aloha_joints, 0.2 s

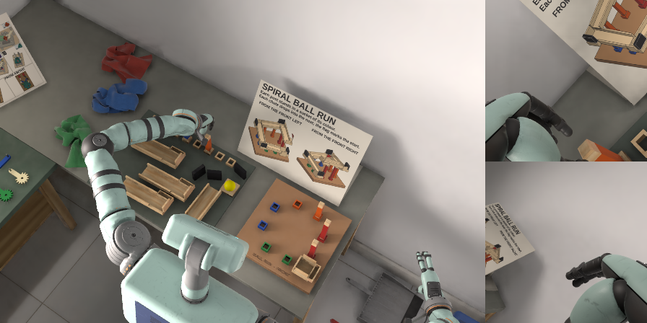R joints 4 63 47 106 126 -78 -7, 457 -462 1043, 49 29 -82, 71 41 57, 81, tips 13 -10 103, 18 89 104, 3 90 105. L joints 85 78 -85 92 81 -49 60, 622 345 853, 0 0 -100, -100 1 0, 20, tips 13 -17 104, 13 -62 106, 6 -37 62. Torso joints 175. Base. Camera -203 -299 2501, 42 25 -87, 53 -85 1
[1.486, 1.365, -1.482, 1.611, 1.415, -0.861, 1.048, 0.24, 0.013, -0.017, 0.104, 0.013, -0.062, 0.106, 0.006, -0.037, 0.062, 0.062, 1.094, 0.817, 1.852, 2.204, -1.366, -0.113, 1.00, 0.013, -0.010, 0.103, 0.018, 0.089, 0.104, 0.003, 0.090, 0.105, 0.175, 0.000, 0.000, 0.000]

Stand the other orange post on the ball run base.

[1.486, 1.363, -1.482, 1.611, 1.413, -0.863, 1.052, 0.24, 0.013, -0.017, 0.104, 0.012, -0.062, 0.106, 0.006, -0.037, 0.062, 0.061, 1.094, 0.818, 1.852, 2.205, -1.366, -0.113, 1.00, 0.013, -0.010, 0.103, 0.018, 0.089, 0.104, 0.003, 0.089, 0.105, 0.175, 0.000, 0.000, 0.000]
